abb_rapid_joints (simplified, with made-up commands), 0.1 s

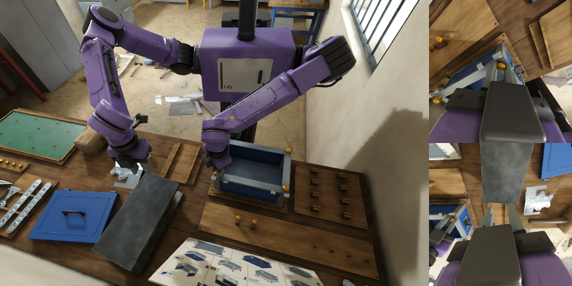R joints 147 41 29 96 -25 -88 52, 519 -300 242, 0 0 -100, -1 -100 0, 33. L joints 123 -4 55 86 -29 -72 37, 449 -76 139, 1 0 -100, -80 -60 0, 19. Torso joints 719. Base. Camera 815 -25 765, -62 -10 -78, -10 99 -4
T_ROB_R: MoveAbsJ [147.2,40.6,28.6,95.6,-24.5,-88.1,52.3], v10, fine, tool0;
T_ROB_R: g_MoveTo 32.9;
T_ROB_L: MoveAbsJ [123.1,-4.4,55.3,86.3,-29.3,-72.4,36.7], v10, fine, tool0;
T_ROB_L: g_MoveTo 19.3;
Set_torso [718.8];
Set_base [0.0,0.0,0.0];

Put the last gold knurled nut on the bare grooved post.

T_ROB_R: MoveAbsJ [146.0,37.4,31.5,101.9,-26.5,-82.8,52.4], v300, fine, tool0;
T_ROB_R: g_MoveTo 29.6;
T_ROB_L: MoveAbsJ [123.2,-4.0,55.6,86.1,-28.5,-73.2,36.5], v20, fine, tool0;
T_ROB_L: g_MoveTo 33.4;
